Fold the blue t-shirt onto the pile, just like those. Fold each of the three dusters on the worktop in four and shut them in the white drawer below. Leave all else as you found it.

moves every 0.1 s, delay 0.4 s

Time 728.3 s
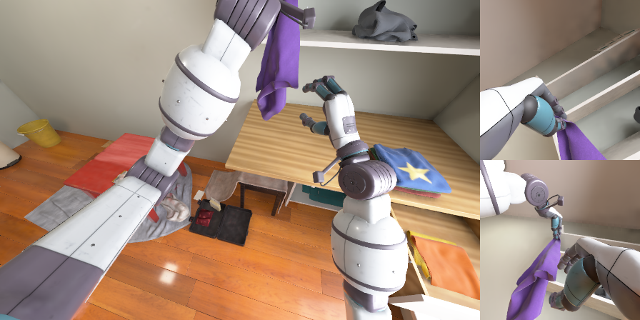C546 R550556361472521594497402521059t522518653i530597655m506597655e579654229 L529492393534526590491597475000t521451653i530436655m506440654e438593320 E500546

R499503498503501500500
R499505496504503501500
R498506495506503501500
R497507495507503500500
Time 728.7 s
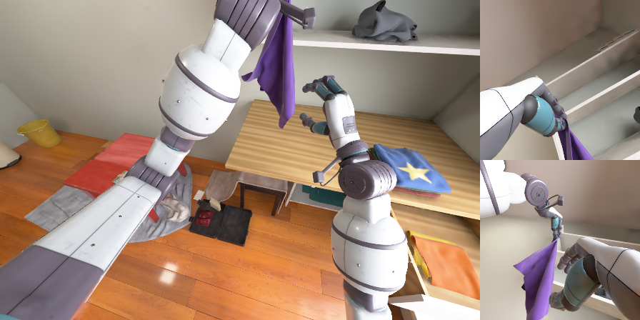C546 R550556361472521594497402521059t522518653i530597655m506597655e579654229 L529492393534526590491597475000t521451653i530436655m506440654e438593320 E500546

R498508495507504500500
R499509494507504501500 L501500500
R497509494508504501500
R497509494508505500500
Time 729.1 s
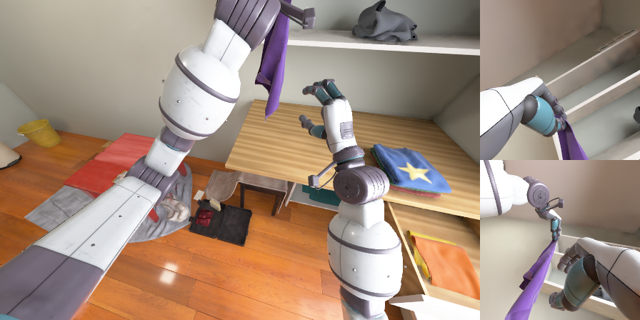C546 R550557360474515595499401515059t522518653i530597655m506598655e577655224 L529492393534526590491597475000t521451653i530436655m506440654e438593320 E500546

R497508494508505500500
R497508494508504500500
R498508495508504501500
R498509495507504501500
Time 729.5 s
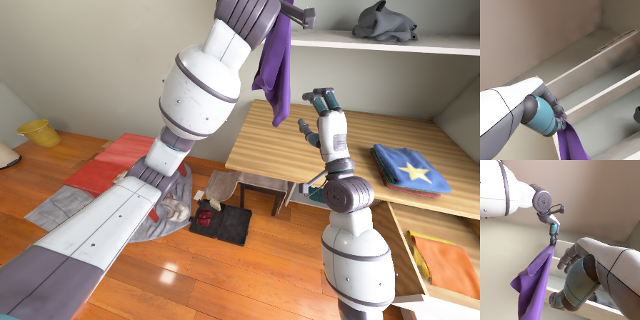C546 R549560358480505598500400505059t522518653i530597655m506598655e575656217 L529492393534526590491597475000t521451653i530436655m506440654e438593320 E500546

R497508495507503501500
R498507495506503500500
R498506496505503500500
R498504497504502500500
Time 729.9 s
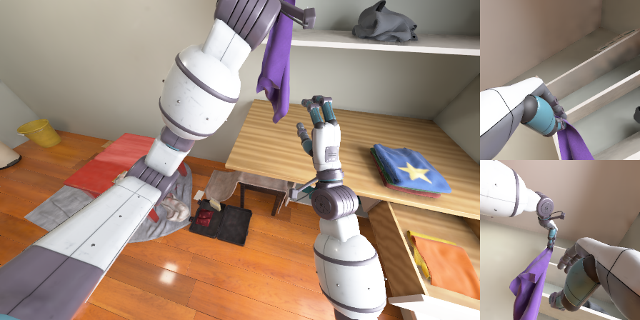C546 R548563355486493599500400493059t522518653i530597655m506598655e574656211 L529492393534526590491597475000t521451653i530436655m506440654e438593320 E500546

R499502499
hold
hold
hold
